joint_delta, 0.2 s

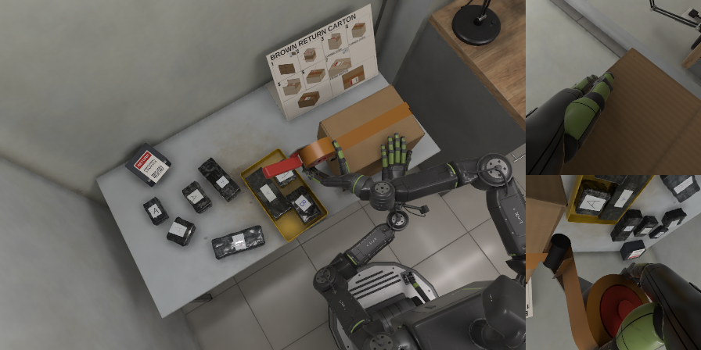R joints 95 8 -92 92 -150 54 125, 605 123 327, 99 8 7, 0 70 -71, 96, tips 18 -2 125, 20 113 119, 3 114 121, -13 110 120, -28 108 100. L joints 40 8 -71 95 -45 -54 66, 552 -109 154, 83 -14 -55, -47 36 -81, 31, tips 55 -104 74, 27 -145 95, 4 -154 102, -17 -144 98, -39 -122 86. Torso joints 373. Base. Camera 271 380 1482, 29 -5 -96, -38 -92 -6

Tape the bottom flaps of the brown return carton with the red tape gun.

R498511497508500496493489t492527501i499489504m502486502r503488503l500500500 L497502497490504501500484t500500500i500513513m500500501r500500500l501500500 B500500500
